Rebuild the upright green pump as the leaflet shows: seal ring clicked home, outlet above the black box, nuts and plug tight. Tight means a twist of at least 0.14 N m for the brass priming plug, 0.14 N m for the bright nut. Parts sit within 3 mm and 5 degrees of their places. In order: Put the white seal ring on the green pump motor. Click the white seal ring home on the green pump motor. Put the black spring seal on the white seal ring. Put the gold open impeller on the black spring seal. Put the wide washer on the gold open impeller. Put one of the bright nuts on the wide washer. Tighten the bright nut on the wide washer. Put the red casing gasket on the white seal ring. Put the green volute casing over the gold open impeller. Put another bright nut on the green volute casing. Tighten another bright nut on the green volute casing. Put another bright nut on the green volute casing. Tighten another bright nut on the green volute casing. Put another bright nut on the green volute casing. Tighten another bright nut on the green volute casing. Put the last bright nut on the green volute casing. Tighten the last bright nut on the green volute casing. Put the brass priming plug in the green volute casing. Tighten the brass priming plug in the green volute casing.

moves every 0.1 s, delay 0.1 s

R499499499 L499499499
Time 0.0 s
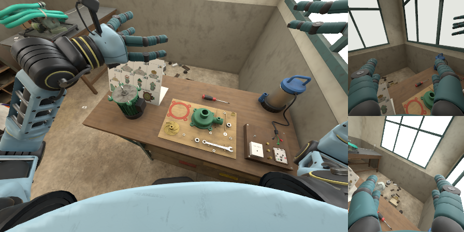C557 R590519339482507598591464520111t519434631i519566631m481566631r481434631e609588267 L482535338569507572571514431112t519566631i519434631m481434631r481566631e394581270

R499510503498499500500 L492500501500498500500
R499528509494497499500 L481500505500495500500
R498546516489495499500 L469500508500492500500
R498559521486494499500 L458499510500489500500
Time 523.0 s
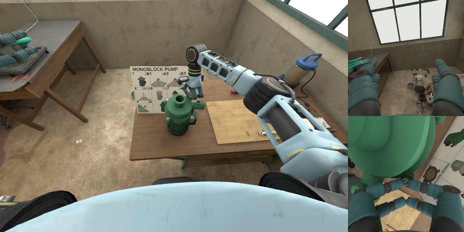C557 R526618354501595470446526580008t519487610i519512608m481508608r481492608e569564307 L388535331489507599599514510112t519566631i519434631m481434631r481566631e389591229

R493502505499438520500e484494503
R492501503500441519500t500506499i500496501m500496501r500504501
R494500502500457514500m500496501r500504501
Rt500503500i500495501m500496501r500504501
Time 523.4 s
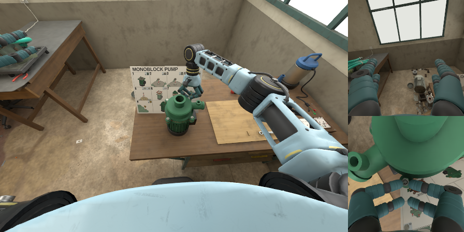C557 R524619355501595469408512537007t519488609i519511609m481510608r481490609e566562308 L388535331489507599599514510112t519566631i519434631m481434631r481566631e389591229

R499500500501489503500t500503497i500496497m500497497r500503497
R501501499501499500500m500497496r500504496
R504501498501518494500t500505496i500495496m500495496r500505496
R507500497500537488500t500506497i500494496m500495497r500505497
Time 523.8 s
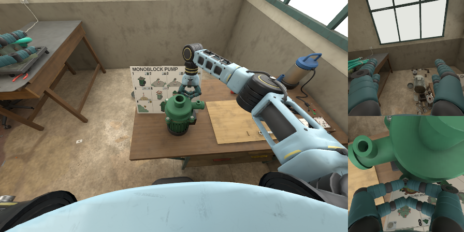C557 R523619356501595470402506518003t519490609i519509609m481506608r481494608e565562308 L388535331489507599599514510112t519566631i519434631m481434631r481566631e389591229

R509499495500552484500m500494497r500505497
R510499493500560481500
R509498492501563480500t500507496i500493496m500494496r500507496
R507498491501560481500t500506496i500494497m500495497r500505497e513501498
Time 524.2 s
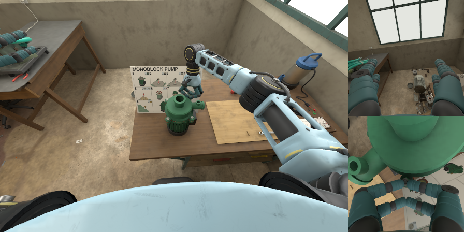C557 R525619355500595470427521565002t519490610i519509608m481505608r481494608e568563307 L388535331489507599599514510112t519566631i519434631m481434631r481566631e389591229

R505498493501544486500t500502499i500498499m500498499r500502499
R503499495500526492500t500499500i500501501m500501500r500499500
Rt500496500i500504501m500503500r500496500
Ri500504500
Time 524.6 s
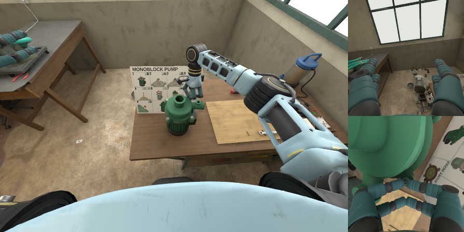C557 R526618353501595470466528590003t519489611i519509608m481507609r481493609e571563307 L388535331489507599599514510112t519566631i519434631m481434631r481566631e389591229

Rt500498499i500503500m500502499r500498499
Rt500501499m500503500r500497500
Rm500503500
Ri500500501m500503501
R501500499500497501500
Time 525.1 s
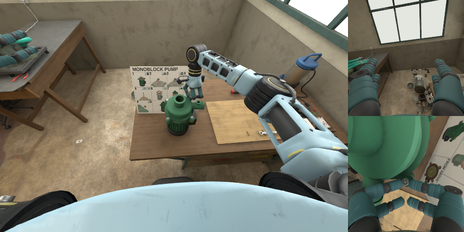C557 R526618353501595470469529590008t519487610i519512608m481510608r481489609e571563307 L388535331489507599599514510112t519566631i519434631m481434631r481566631e389591229

R500500501500481506500
R498501504500462512500
R496501506500448516500
R494502506500441519500
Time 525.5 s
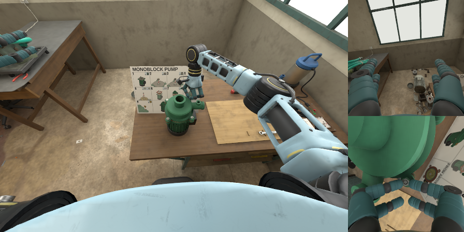C557 R526618353501595470453527584008t519488610i519512609m481512609r481488609e570563307 L388535331489507599599514510112t519566631i519434631m481434631r481566631e389591229

R492502505500439519500
R492501503500441519500t500506499i500495500m500495500r500505500
R494501501500456514500
R497500500t500500499i500495500m500495500
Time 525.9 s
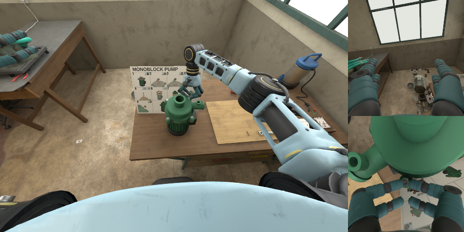C557 R523619356500595470405510531005t519489610i519511609m481510609r481490609e565563308 L388535331489507599599514510112t519566631i519434631m481434631r481566631e389591229

Rt500499499i500501500m500495500r500505500
R501501499500499500500t500508494i500490492m500491493r500508493
R505500498500518494500t500514489i500483483m500484483r500516484e503498500
R508499497501537488500t500518483i500478475m500479474r500521475e507498500
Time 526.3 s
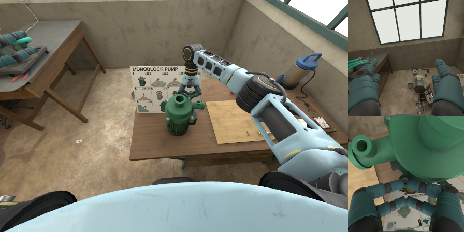C557 R523619356501595470402506517003t519489609i519509609m481506609r481494609e564563308 L388535331489507599599514510112t519566631i519434631m481434631r481566631e389591229

R509499495501552483500m500481477r500520478e511500498
R510498493501559481500m500481479e512501499
R509498491501562481500i500478476r500518480
R507497490501560482500t500515487i500482483m500485484r500515485
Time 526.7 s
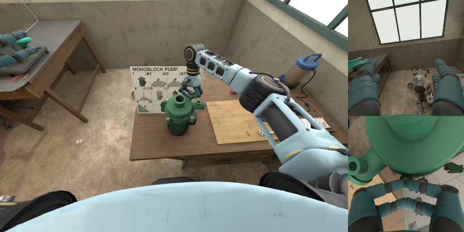C557 R525619355501595470427521565002t519489610i519508608m481504607r481495606e569563307 L388535331489507599599514510112t519566631i519434631m481434631r481566631e389591229

R505498492500544487500t500506496i500493496m500494496r500506496
R503498495500522493500t500499500i500502501m500501500r500499500
R500500499500492502500t500497500i500503501m500503500r500497500
R498501503500466510500m500502499r500498499
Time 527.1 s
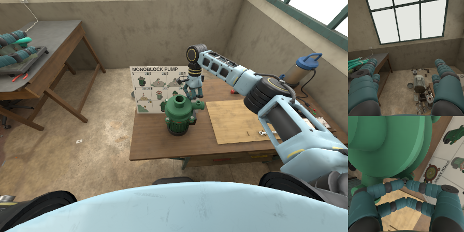C557 R526618353500595470465528589003t519489610i519508607m481506608r481494607e571564307 L388535331489507599599514510112t519566631i519434631m481434631r481566631e389591229

R496502505500449516500t500499500
R494502506500441519500
R493501505500438519500i500501500
R492501503500440519500t500506499i500501501m500497502r500502503e485494504
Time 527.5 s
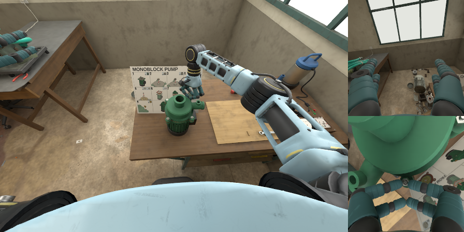C557 R525619355500595470421519559007t519487610i519511608m481508607r481492606e567563308 L388535331489507599599514510112t519566631i519434631m481434631r481566631e389591229

R494500501500456514500e490495502
R497500500t500504499m500497502r500503502
Rt500502498i500497499m500499499r500501499
R500501500500499500500t500506494i500489492m500491491r500509491
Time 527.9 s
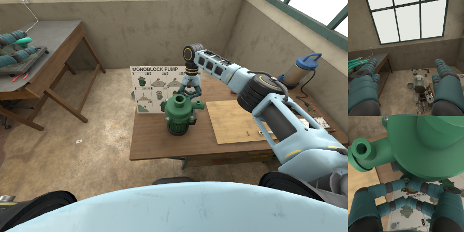C557 R523619356500595470402506518004t519491609i519511609m481506610r481493610e565562308 L388535331489507599599514510112t519566631i519434631m481434631r481566631e388591229

R503500499500518494500t500512489i500482484m500483482r500517482
R506499497500537488500t500516484i500478476m500479475r500520476
R509499496501553483500i500479477m500481478r500519479
R509498494501560481500t500517483i500478477m500480478r500519479
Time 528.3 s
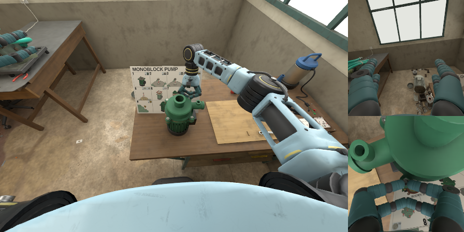C557 R524619356501595470408512537003t519490609i519509608m481504607r481495606e566563308 L388535331489507599599514510112t519566631i519434631m481434631r481566631e389591229

R509497492501563480500
R507497491500561481500t500514488i500483485m500484485r500516486e512501498
R505498493500545486500t500505496i500494496m500494496r500506496
R503498495500523493500t500499500i500502501m500501500r500499500
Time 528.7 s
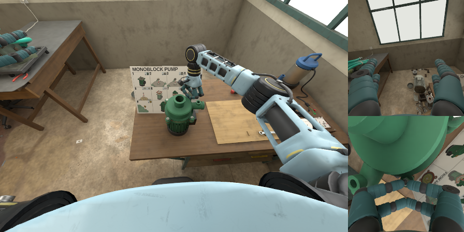C557 R526619354501595470447526581002t519490610i519509607m481504607r481495606e570564307 L388535331489507599599514510112t519566631i519434631m481434631r481566631e388591229

R500500500500492502500t500497499i500504500m500503499r500497499
R498501504500466510500i500503501m500502499r500498499
R496502506500449516500t500499500m500504500r500497500
R494502506500441519500i500500501m500504501r500497501
